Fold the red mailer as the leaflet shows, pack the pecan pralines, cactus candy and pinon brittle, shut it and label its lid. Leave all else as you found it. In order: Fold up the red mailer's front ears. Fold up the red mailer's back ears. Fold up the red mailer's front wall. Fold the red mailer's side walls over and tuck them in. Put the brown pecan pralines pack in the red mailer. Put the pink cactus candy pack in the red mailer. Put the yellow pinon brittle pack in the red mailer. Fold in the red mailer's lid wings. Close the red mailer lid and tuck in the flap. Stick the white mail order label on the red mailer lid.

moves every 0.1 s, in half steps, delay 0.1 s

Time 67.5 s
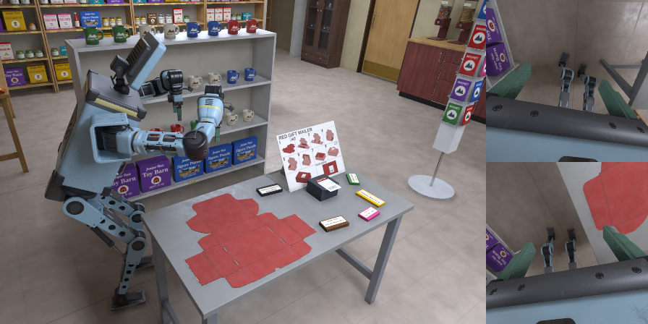C529 R472678627500600500533500406110e459656560 L419683699500600499534499406110e383662759

B543520428
B545521425
B547521423
B548522421
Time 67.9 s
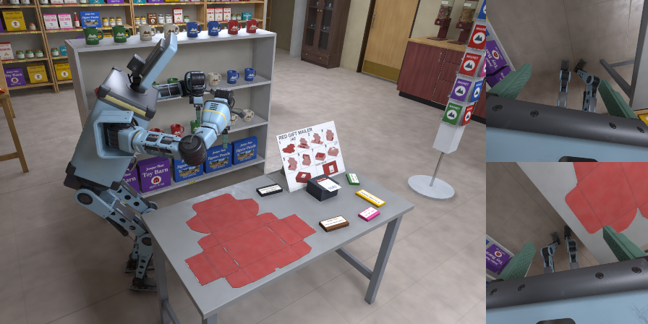C529 R485678612500600500511500401110e457656549 L449683694499600499512499401110e427662760

B549522418
B549522417
B549522418
B550523417
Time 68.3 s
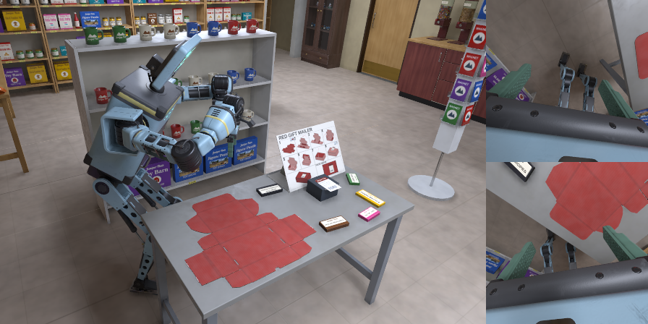C529 R495679592500600500486500401110e452656538 L480683680499600499487499401110e475662749

B550523417
B550523417
B549522418
B549522419
